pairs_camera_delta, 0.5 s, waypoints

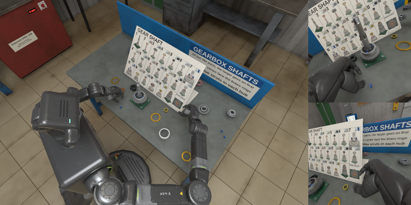R 169 44 1096, -55 -4 84, 64 -67 39, 18, tips 15 24 124, 15 70 125, 6 44 74, -10 40 66, -22 39 59. L -234 -20 1243, 16 60 78, -62 68 -39, 9, tips 15 -30 124, 15 -64 126, 6 -44 74, -10 -40 66, -21 -39 59. Base. Camera 1924, -1 -51 -86

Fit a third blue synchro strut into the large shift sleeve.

R: position x=+1 y=+0 z=+1 rotation rx=-0.1 ry=+0.2 rz=+0.3 grip=+1 thumb thumb_x=+0 thumb_y=+0 thumb_z=+0 index index_x=+0 index_y=+0 index_z=+0 middle middle_x=+0 middle_y=+0 middle_z=+0 ring ring_x=+0 ring_y=+0 ring_z=+0 little little_x=+0 little_y=+1 little_z=+0 | L: position x=-28 y=+16 z=+14 rotation rx=+2.4 ry=+8.6 rz=+18.9 grip=+1 thumb thumb_x=+0 thumb_y=+1 thumb_z=+1 index index_x=+0 index_y=+1 index_z=-1 middle middle_x=+0 middle_y=+0 middle_z=-1 ring ring_x=+0 ring_y=+0 ring_z=+0 little little_x=+0 little_y=+0 little_z=+0 | base forward=+0 left=+0 turn_left=+0.0
